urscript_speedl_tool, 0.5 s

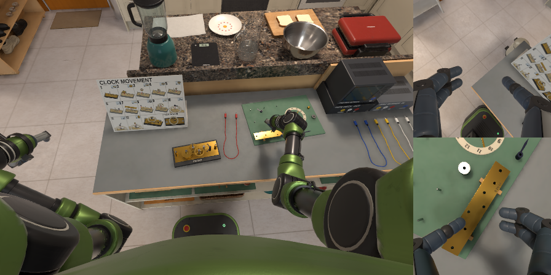R 379 929 501, 29 94 15, 73 -12 -67, 51, tips 0 -34 132, 12 33 133, -12 34 132. L -559 587 253, -41 84 36, 66 0 75, 67, tips 0 43 145, 12 -41 147, -12 -41 147. Base. Camera 1002, 0 90 45, 100 0 0

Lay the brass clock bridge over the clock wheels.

speedl(in_tool([0.000, -0.018, 0.034, 0.02, -0.46, 0.90]), a=5) # right
rq_move(152) # right
set_thumb([0.000, 0.000, 0.000]) # right
set_index([0.000, 0.000, 0.000]) # right
set_middle([0.000, 0.000, 0.000]) # right
speedl(in_tool([0.000, 0.000, 0.000, 0.00, 0.00, 0.00]), a=5) # left
rq_move(121) # left
set_thumb([0.000, 0.000, 0.000]) # left
set_index([0.000, 0.000, 0.000]) # left
set_middle([0.000, 0.000, 0.000]) # left
set_base([0.000, 0.000, 0.000])
